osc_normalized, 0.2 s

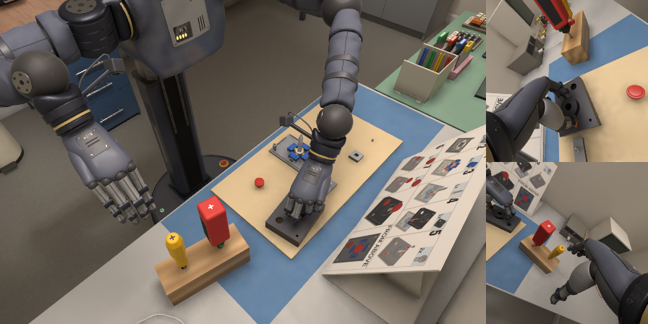R 419 -380 1111, 0 0 -100, 100 0 0, 96, tips 15 -12 123, 21 106 124, 4 106 125, -13 107 122, -28 104 102. L 581 -87 898, -1 0 -100, -26 96 0, 35, tips 15 -21 124, 24 -72 125, 6 -71 125, -10 -41 63, -21 -40 57. Base. Camera 819 -462 1585, -48 42 -77, 70 71 -5

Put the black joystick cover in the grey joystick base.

[0.000, 0.000, 0.000, 0.000, 0.000, 0.000, -1.00, 0.000, 0.000, 0.000, 0.000, 0.000, 0.000, 0.000, 0.000, 0.000, 0.000, 0.000, 0.000, 0.000, 0.000, 0.000, 0.001, -0.001, 0.051, 0.000, 0.000, 0.000, 0.58, -0.004, -0.006, 0.003, 0.000, 0.008, -0.002, 0.000, 0.010, 0.002, 0.000, 0.000, -0.010, 0.001, 0.001, -0.010, 0.000, 0.000, 0.000]
